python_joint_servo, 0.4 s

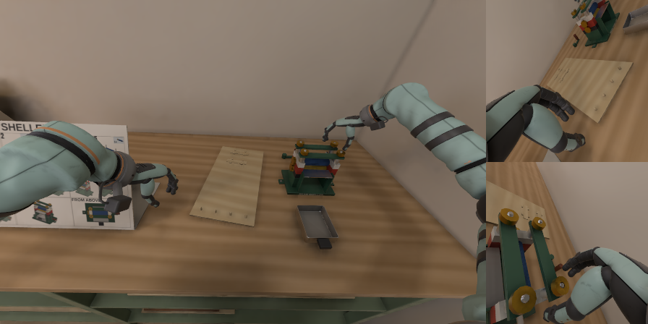R joints 55 83 -22 76 121 -86 8, 569 -473 178, 1 2 -100, 93 36 1, 58, tips 11 4 104, 21 75 106, 5 74 106. L joints 74 56 -40 124 101 -99 69, 459 83 162, 0 0 -100, -76 65 0, 30, tips 12 -18 105, 20 -61 105, 5 -61 105. Torso joints 204. Base. Camera 174 -25 476, 75 -21 -63, -24 -97 4
right.servo_j([0.953, 1.453, -0.389, 1.323, 2.114, -1.505, 0.147])
right.gripper.move(0.058)
right.move_thumb(0.011, 0.004, 0.104)
right.move_index(0.021, 0.075, 0.106)
right.move_middle(0.005, 0.074, 0.106)
left.servo_j([1.298, 0.979, -0.695, 2.171, 1.769, -1.735, 1.205])
left.gripper.move(0.030)
left.move_thumb(0.012, -0.018, 0.105)
left.move_index(0.020, -0.061, 0.105)
left.move_middle(0.005, -0.061, 0.105)
torso.move(0.204)
base.move(0.000, 0.000, 0.000)

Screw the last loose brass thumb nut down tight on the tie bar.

right.servo_j([0.824, 1.441, -0.258, 1.378, 2.062, -1.349, 0.064])
right.gripper.move(0.059)
right.move_thumb(0.013, 0.004, 0.104)
right.move_index(0.020, 0.075, 0.106)
right.move_middle(0.005, 0.075, 0.106)
left.servo_j([1.298, 0.978, -0.695, 2.170, 1.769, -1.735, 1.205])
left.move_thumb(0.012, -0.019, 0.105)
left.move_middle(0.005, -0.060, 0.105)
